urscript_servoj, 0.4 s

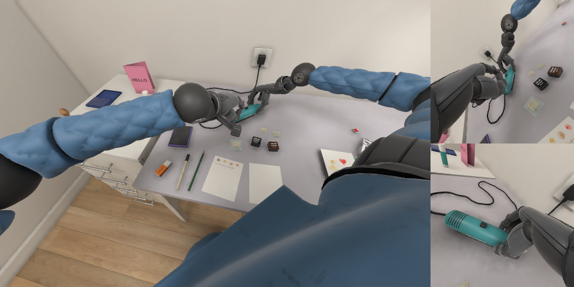R joints -14 85 14 103 87 -39 21, 522 -482 34, 2 28 -96, 100 -9 0, 32, tips 15 23 124, 26 72 125, 6 71 124, -14 42 56. L joints 96 -9 -87 93 47 -55 49, 439 -270 130, 12 -23 -97, -44 86 -26, 0, tips 36 -77 94, 29 -110 121, 6 -41 64, -13 -38 59. Torso joints 215. Camera 180 -43 457, 51 -33 -80, -55 -84 0
servoj([-0.2424, 1.4896, 0.2498, 1.7962, 1.5125, -0.6888, 0.3598]) # right
rq_move(169) # right
set_thumb([0.015, 0.023, 0.124]) # right
set_index([0.026, 0.072, 0.125]) # right
set_middle([0.006, 0.071, 0.124]) # right
set_ring([-0.014, 0.042, 0.056]) # right
servoj([1.6819, -0.1554, -1.5266, 1.6211, 0.8259, -0.9564, 0.8607]) # left
rq_move(255) # left
set_thumb([0.036, -0.077, 0.094]) # left
set_index([0.029, -0.110, 0.121]) # left
set_middle([0.006, -0.041, 0.064]) # left
set_ring([-0.013, -0.038, 0.059]) # left
set_torso([0.215])

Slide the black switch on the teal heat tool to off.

servoj([-0.3205, 1.6583, 0.1769, 1.6127, 1.8938, -0.5343, 0.0698]) # right
rq_move(210) # right
set_thumb([0.017, 0.036, 0.120]) # right
set_index([0.026, 0.065, 0.124]) # right
set_middle([0.006, 0.065, 0.122]) # right
set_ring([-0.013, 0.042, 0.057]) # right
servoj([1.7119, -0.1366, -1.5155, 1.6653, 0.8517, -0.9787, 0.8785]) # left
set_thumb([0.036, -0.077, 0.095]) # left
set_index([0.029, -0.109, 0.121]) # left
